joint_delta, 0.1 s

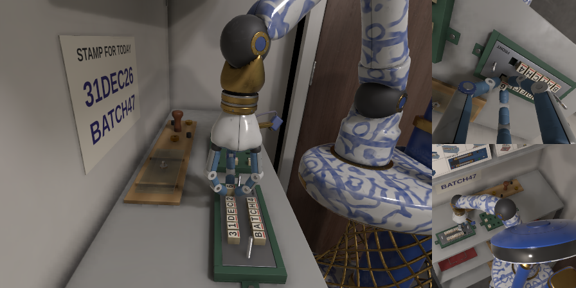R joints -33 25 -3 104 1 51 -61, 448 228 52, 1 0 -100, -1 100 0, 17, tips 0 -16 146, 15 8 146, -14 8 146. Torso joints 479. Base. Camera 492 611 307, -3 -91 -40, -100 0 5

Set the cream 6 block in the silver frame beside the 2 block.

R501501500505500494499485t500502499i497498498m503498498 B500500500
